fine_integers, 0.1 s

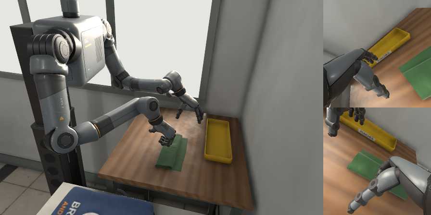R 452 -64 33, -16 17 -97, 97 -15 -19, 49, tips 49 -32 109, 23 33 95, 6 34 92, -12 32 90. L 563 85 87, -1 1 -100, -99 13 1, 96, tips 17 11 122, 29 -104 124, 6 -105 125, -18 -105 121. Base. Camera 495 -880 651, -7 88 -47, 99 10 5
45215,-6350,3284,-22153,-18740,159,4895,4907,-3211,10883,2292,3252,9548,560,3417,9195,-1183,3159,8968,56285,8510,8735,-20731,23583,166,9600,1703,1116,12232,2890,-10440,12389,560,-10507,12467,-1780,-10493,12108,0,0,0

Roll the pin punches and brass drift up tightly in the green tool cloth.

43491,-6141,1622,-22335,-18522,142,4904,4897,-3173,10897,2289,3244,9536,560,3409,9182,-1181,3199,8927,56277,8504,8751,-20713,23610,165,9600,1712,1137,12226,2903,-10393,12385,560,-10526,12465,-1784,-10497,12104,3,0,1
